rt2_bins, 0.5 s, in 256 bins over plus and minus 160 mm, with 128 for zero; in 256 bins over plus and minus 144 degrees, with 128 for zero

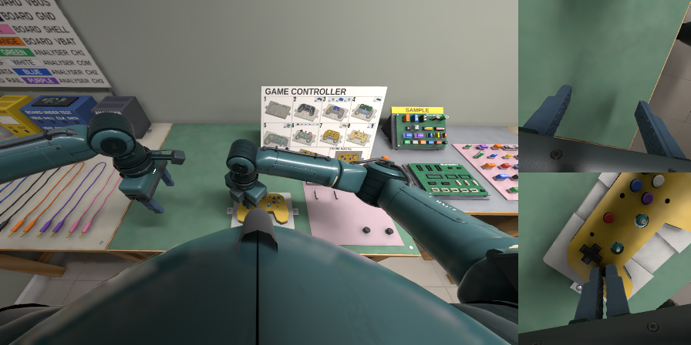R 364 35 52, 0 0 -100, -63 -78 0, 6. L 349 256 128, 0 0 -100, -100 2 0, 74. Base. Head 0 52. Camera 105 0 534, 62 0 -78, -1 -100 0

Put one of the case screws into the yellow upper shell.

0 128 128 124 128 128 128 241 128 128 128 128 128 128 83 128 128 128 128 128
